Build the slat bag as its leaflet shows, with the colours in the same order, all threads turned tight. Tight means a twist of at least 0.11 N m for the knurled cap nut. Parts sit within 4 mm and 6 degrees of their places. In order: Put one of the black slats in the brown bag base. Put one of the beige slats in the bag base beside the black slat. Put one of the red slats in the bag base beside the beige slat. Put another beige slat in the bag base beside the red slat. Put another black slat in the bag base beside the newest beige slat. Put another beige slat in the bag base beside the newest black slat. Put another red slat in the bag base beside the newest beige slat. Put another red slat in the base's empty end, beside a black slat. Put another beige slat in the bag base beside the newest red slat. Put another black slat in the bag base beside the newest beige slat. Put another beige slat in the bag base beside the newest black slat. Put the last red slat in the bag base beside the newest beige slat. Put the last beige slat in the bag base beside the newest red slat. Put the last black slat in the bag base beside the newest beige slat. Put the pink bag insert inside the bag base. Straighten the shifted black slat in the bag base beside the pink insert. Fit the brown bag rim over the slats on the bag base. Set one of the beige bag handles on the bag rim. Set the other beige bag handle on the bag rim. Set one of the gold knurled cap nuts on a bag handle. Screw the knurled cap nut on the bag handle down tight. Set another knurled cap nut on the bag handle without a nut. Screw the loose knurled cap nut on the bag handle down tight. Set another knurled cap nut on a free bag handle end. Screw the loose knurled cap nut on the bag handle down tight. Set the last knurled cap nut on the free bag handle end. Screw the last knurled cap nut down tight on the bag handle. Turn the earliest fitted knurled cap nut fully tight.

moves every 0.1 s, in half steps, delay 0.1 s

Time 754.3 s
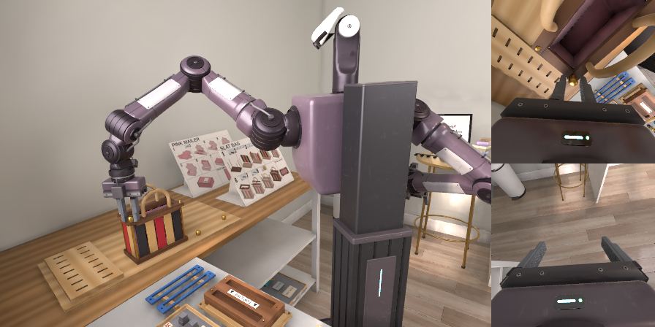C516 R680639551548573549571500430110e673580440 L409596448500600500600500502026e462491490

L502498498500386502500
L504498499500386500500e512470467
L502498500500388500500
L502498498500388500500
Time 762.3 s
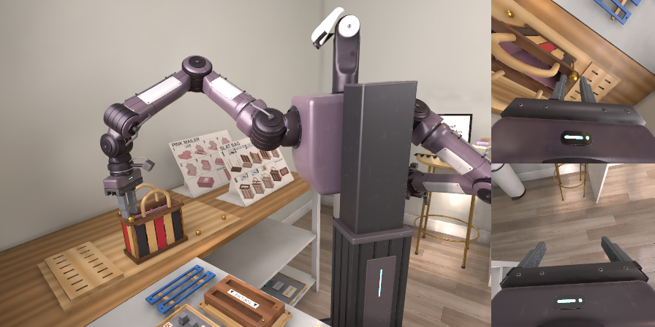C516 R680639551548573549571500430110e673580440 L409590448500600500474500403026e463491492

L509436504
L519454515500490500500
L533468533500472500500
L543480545500458500500
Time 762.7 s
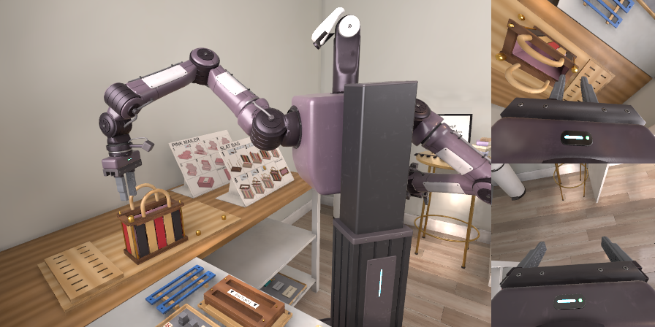C516 R680639551548573549571500430110e673580440 L411577450500600500477500403030e469486493

L548488550500448500500
L550494550500444500500e560478527
L550498550500442500500
L548498548502440500500
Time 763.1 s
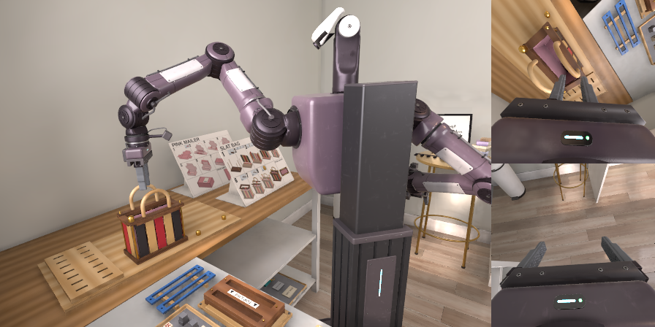C516 R680639552548573549571500430110e673580440 L419574459500600500509500400030e481482501

L548500548502440500500
L548502550500442500500
L548504550500442500500e563488511
L548506548500440500500
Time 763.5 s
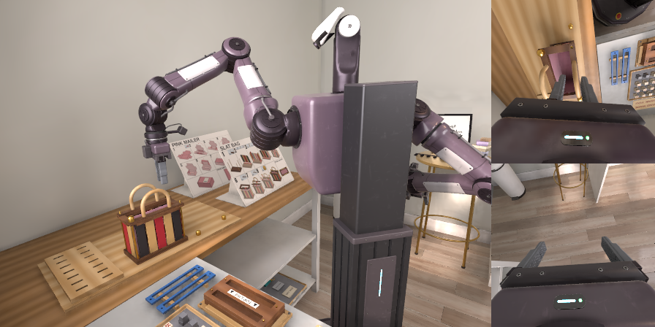C516 R680639551548573549571500430110e673580440 L431574472500600500556500417030e495479505

L548506548502440500500
L546508550502440500500
L546512548500440500500
L545514546500442498500e551494499
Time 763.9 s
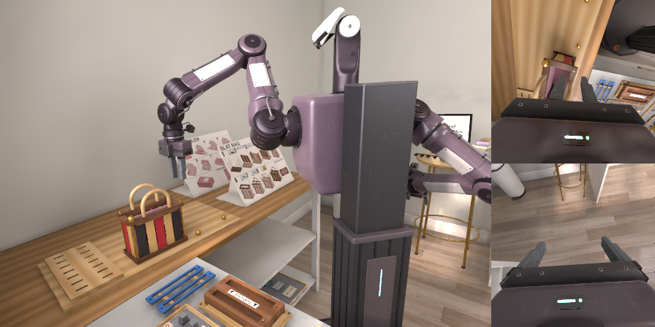C516 R680639551548573549571500430110e673580440 L441576483500600500587500450030e508477507

L545518546502442500500e545490490
L543520547502440500500e542490486
L543524547500440500500e537496489
L541528545500440500500
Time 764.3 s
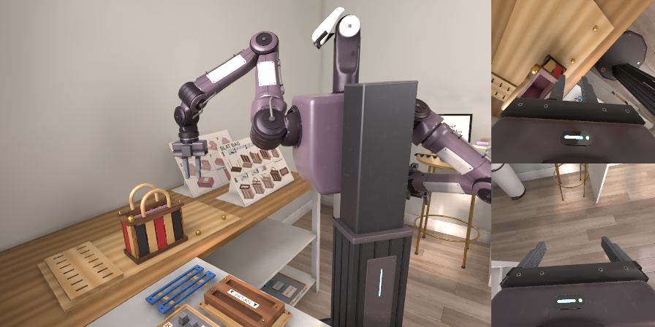C516 R680639552548573549571500430110e673580440 L451580494500600500600500493030e519475506

L541532543502440500500e521494490
L538536540502440500500e509488482
L536540538500442500500e503496493
L533546535500442500500e500506508
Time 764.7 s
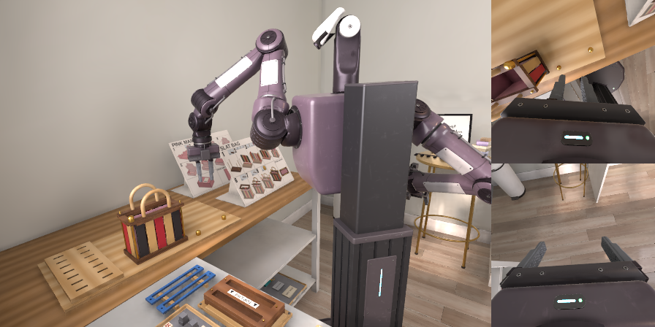C516 R680639552548573549571500430110e673580440 L460587504500600500593500537030e524474503

L531550533500440500500
L528554529502440500500
L523558524502440500500
L518562519500440500500
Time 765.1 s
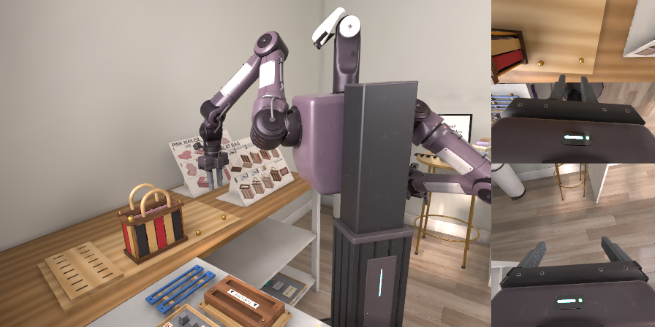C516 R680639552548573549571500430110e673580440 L467598512500600500568500573030e523477507

L515564515500440500500e476532537
L510566510502444500500
L507568507502452500500
L505560503500464502500
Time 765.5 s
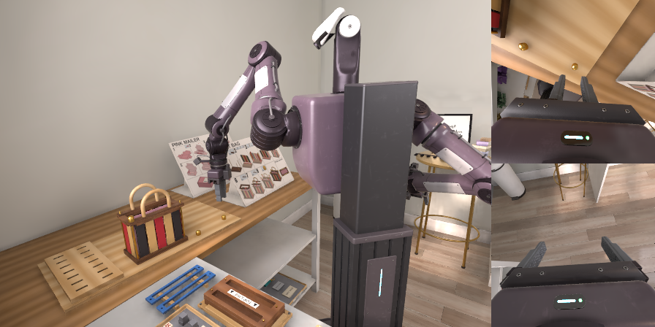C516 R680639552548573549571500430110e673580440 L471613516500600500530500595030e517483514

L502544500500482502500
L500526498
L500514498
L500506498500500500500
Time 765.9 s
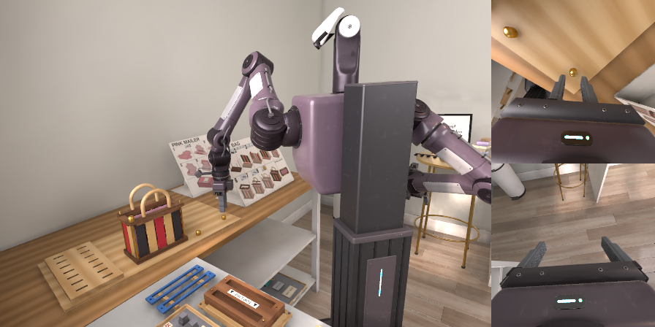C516 R680639552548573549571500430110e673580440 L471623516500600500513500599030e512490519

hold
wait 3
L498498498
L496500499
L498500498
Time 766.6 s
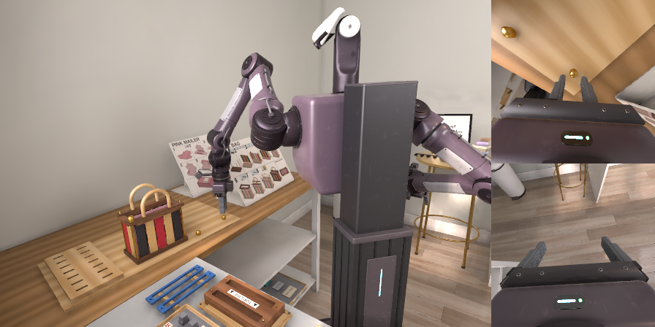C516 R680639552548573549571500430110e673580440 L472624516500600500513500599030e511490520

hold
hold
L500510498
L498520498e499526516
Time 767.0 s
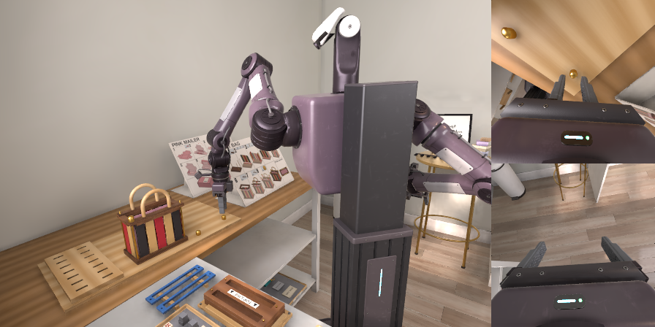C516 R680639552548573549571500430110e673580440 L471624516500600500513500599030e511491520

L498530498e505540526
L500534498e500540524
L500528498e499532518
L500518498e503524514
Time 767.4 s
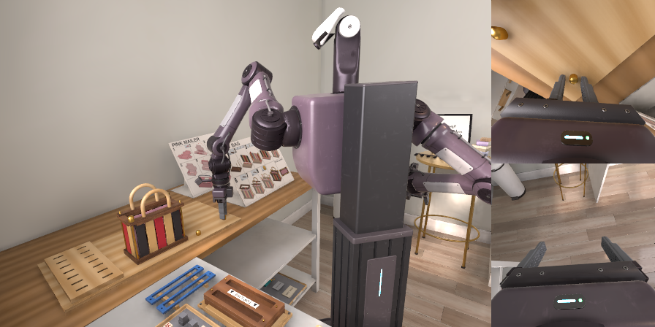C516 R680639552548573549571500430110e673580440 L471631516500600500513500599030e511497524

Le503514507
hold
hold
L500500498500500500470
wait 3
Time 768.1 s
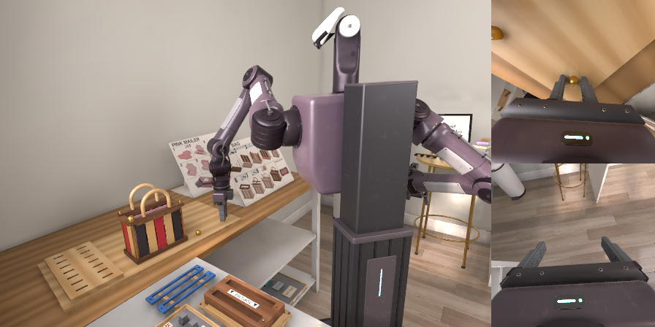C516 R680639552548573549571500430110e673580440 L471633516500600500513500599030e511501526

hold
hold
hold
hold
L500484500
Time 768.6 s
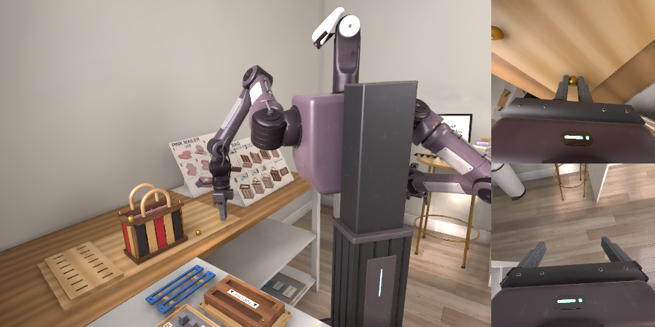C516 R680639552548573549571500430110e673580440 L471633516500600500513500599017e511501526

L498466498
L497440496500494500500
L495418495500488500500
L488396490500480500500
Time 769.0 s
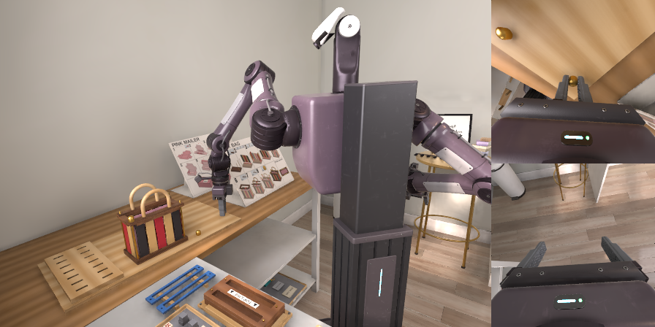C516 R680639552548573549571500430110e673580440 L471625516500600500511500599017e514495523

L479382484500476498500
L469382475500474498500
L460390469500474500500e516444436
L446402463500474500500e501454443
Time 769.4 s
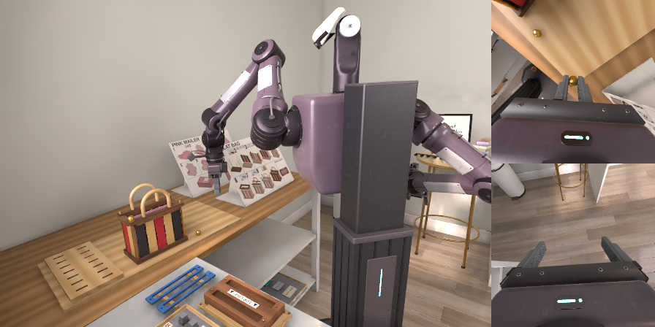C516 R680639551548573549571500430110e673580440 L467601513500600500495500600017e522480510

L437412457500474498500e485466454
L425426449500474498500e469474465
L416438442498476500500e454480472
L409452436498474500500
